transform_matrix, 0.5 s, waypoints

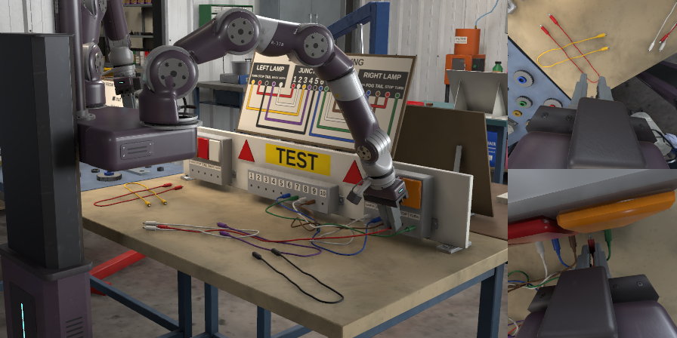R 548 -412 62, 41 0 -91, -1 -100 0, 11. L 328 372 261, 10 -11 -99, -71 -71 1, 21. Base. Camera -748 -1298 530, 67 71 -21, 73 -69 0
right matrix: 0.911 -0.006 0.412 0.548 -0.005 -1.000 -0.004 -0.412 0.412 0.002 -0.911 0.062; gripper: 0.011
left matrix: 0.703 -0.705 0.097 0.328 -0.697 -0.709 -0.108 0.372 0.145 0.009 -0.989 0.261; gripper: 0.021
base: 0.000 0.000 0.000

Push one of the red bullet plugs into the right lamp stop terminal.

right matrix: 0.911 -0.006 0.412 0.571 -0.004 -1.000 -0.006 -0.412 0.412 0.004 -0.911 0.064; gripper: 0.000
left matrix: 0.703 -0.705 0.096 0.328 -0.697 -0.709 -0.110 0.372 0.146 0.010 -0.989 0.260
base: 0.000 0.000 -0.001
